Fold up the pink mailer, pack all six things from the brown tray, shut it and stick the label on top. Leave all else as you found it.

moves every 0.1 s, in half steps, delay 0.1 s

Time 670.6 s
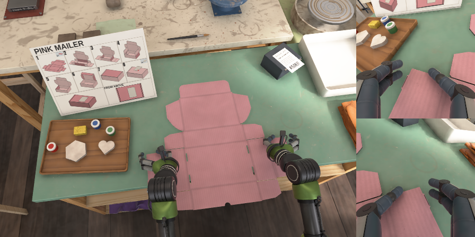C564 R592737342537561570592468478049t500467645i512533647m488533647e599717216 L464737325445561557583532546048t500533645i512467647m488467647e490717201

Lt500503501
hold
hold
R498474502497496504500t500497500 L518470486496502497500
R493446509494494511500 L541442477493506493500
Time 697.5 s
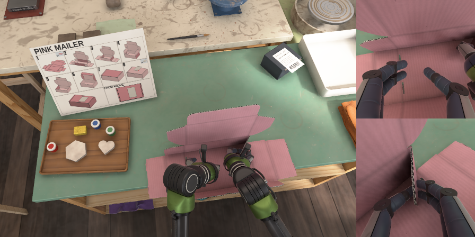C564 R551737329534572560587500451000t500494644i512508646m488508645e593716217 L510720312499589546600504494027t500522646i512478647m488477647e492714214

L408476510495484449500t500497500i500504500m500505500
L405490518495484447500t500488495i500509497m500508497
L405496518495484445500t500499500i500502500m500503500
L405498518495484445500
L405498518495484445500i500497501
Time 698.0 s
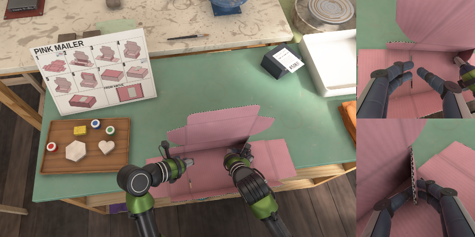C564 R551737329534572560587500451000t500494644i512508646m488508645e593716217 L491713313528585545594467505004t500510643i512489646m488488645e483713216

L404498522495484445500
L408502526497484447500t500501500
L424516552498486457500
L447532580498490469500
L475548600498494484500
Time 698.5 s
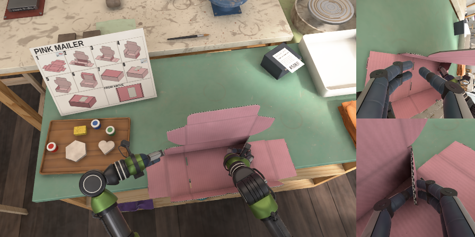C564 R551737329534572560587500451000t500495644i512508646m488508645e593716217 L472713319555569547572432517011t500515646i512486647m488486647e473710220

L496558602
L517558581
L529550552
L525532524
hold
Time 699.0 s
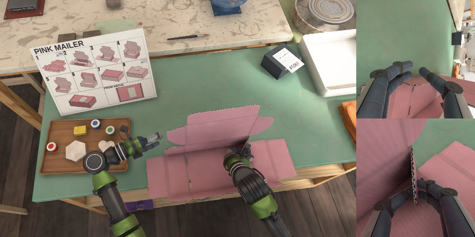C564 R551737329534572560587500451000t500495644i512508646m488509645e593716217 L471723337559565548566427519011t500515645i512486647m488486647e468704232

L504508503
L500504502
hold
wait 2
L499504504
L497506508
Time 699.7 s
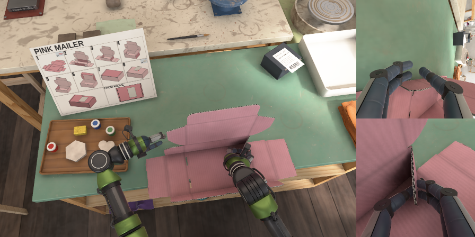C564 R551737329534572560587500451000t500495644i512508646m488509645e593716217 L473725338558565548566427519011t500515645i512486647m488486647e469704232

L497506508
hold
hold
L502504502
L514510502
L526518501
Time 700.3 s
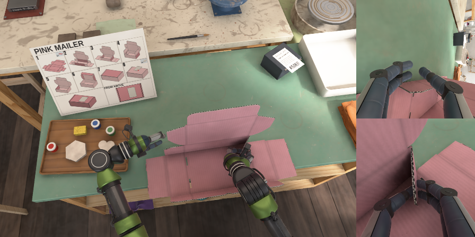C564 R551737329534572560587500451000t500495644i512508646m488509645e593716217 L473726339558565548566427519011t500515645i512486647m488486647e469704233

L536522501
L537522497
L526514475
L512506453502502502500
L504500440511508510500
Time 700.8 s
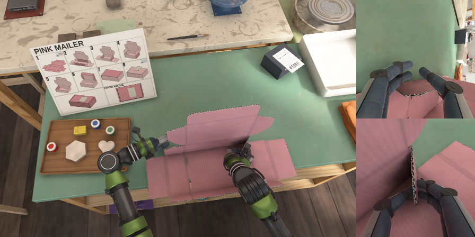C564 R551737329534572560587500451000t500495644i512508646m488509645e593716217 L480729337558566548566427519011t500515645i512486647m488486647e473706230

L506500442520516519500
L506504456527518528500
L504504470530514534500m500499500
L503506476531510536500
L503506478533506539500
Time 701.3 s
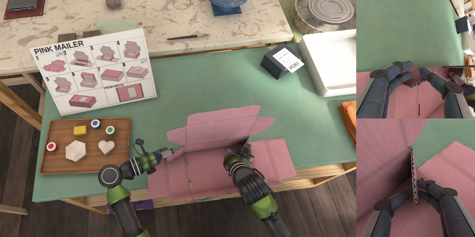C564 R551737329534572560587500451000t500495644i512508646m488509645e593716217 L481729325550567555580440500012t500515646i512486647m488486647e478712218

L508506473535502539500
L514506468533498537500
L529506462526494534500
L542504459516492528500
L553502465509490525500
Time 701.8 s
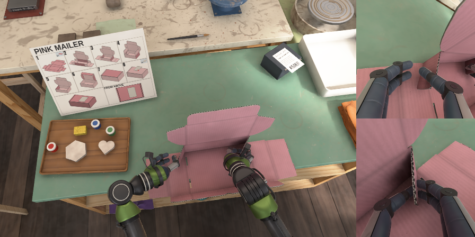C564 R551737329534572560587500451000t500495644i512508646m488509645e593716217 L483730319533564570593464489012t500515645i512486647m488486647e484716206

L562502472505490521500
L569502483504492519500
L571502495504494519500
L569500509502496514500
L568500523502500512500
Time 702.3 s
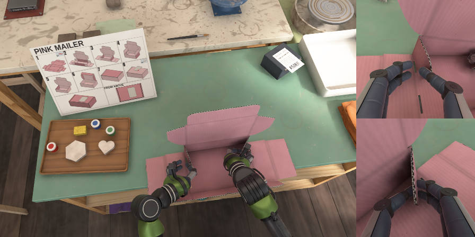C564 R551737329534572560587500451000t500495644i512508646m488509645e593716217 L497730313517565575598481494012t500515645i512486647m488486647e491717192

L562504536503504510500t500501500
L556506546503506510500
L547508553503506510500
L537500553503506508500
L515462526499504504500
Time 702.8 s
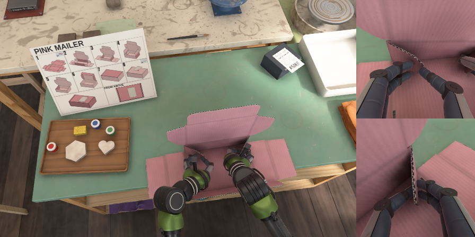C564 R551737329534572560587500451000t500495644i512508646m488509645e593716217 L512730322511564576599492492012t500515645i512486647m488486647e491717199

L489422490494500497500
L456416450482494485500
L435436427467490473500
L421460415458488466500
L417472410456488464500
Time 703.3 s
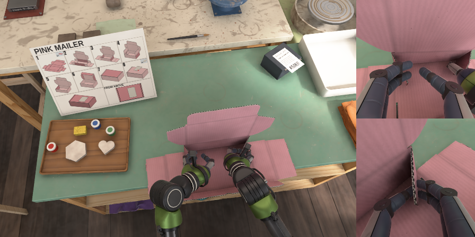C564 R551737329534572560587500451000t500495644i512508646m488509645e593716217 L508717317514570570599485495012t500515645i512486647m488486647e491717201

L418482406457486462500
L425494399458484464500
L446518392468480469500
L469544385479476477500
L489566384486474482500
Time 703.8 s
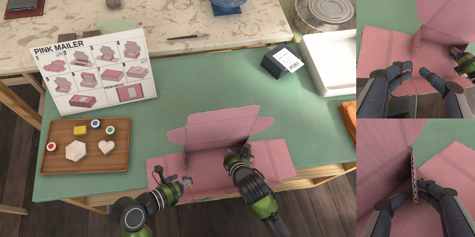C564 R551737329534572560587500451000t500495644i512508646m488509645e593716217 L491714294529582549591460514012t500515645i512486647m488486647e489717196

L500582393492476487500
L509602435495482491500
L512610483497490496500
L500578528
L485530554496500499500
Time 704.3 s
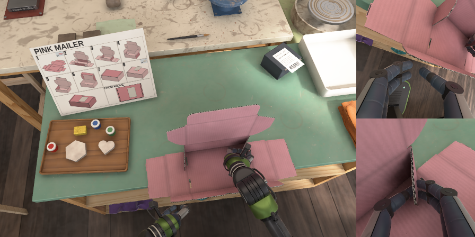C564 R551737329533572560587500451000t500495644i512508646m488508645e593716217 L492735276529582549582452531012t500515645i512486647m488486647e502715171

L473488565494502501500
L471472567490502501500
L481464566490502503500
L497460568493504505500
L520460563497506510500
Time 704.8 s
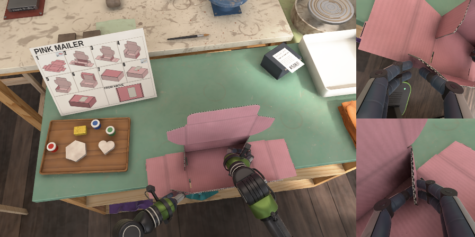C564 R551737329534572560587500451000t500495644i512508646m488509645e593716217 L488732288529585545583454532012t500515645i512486647m488486647e495717184

L539464558500506516500
L554472548502506518500
L563480539503506521500t500501501
L571490526504508517500
L575498512504510515500
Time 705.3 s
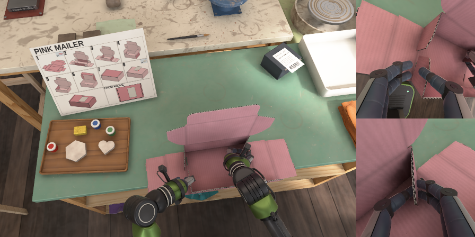C564 R551737329534572560587500451000t500495644i512508646m488509645e593716217 L496725299521588543589465528011t500514645i512486647m488486647e490717195

L575506496504514513500
L573512483507516511500
L568518473507516511500
L557514469507516509500t500501500
L519476482504510503500
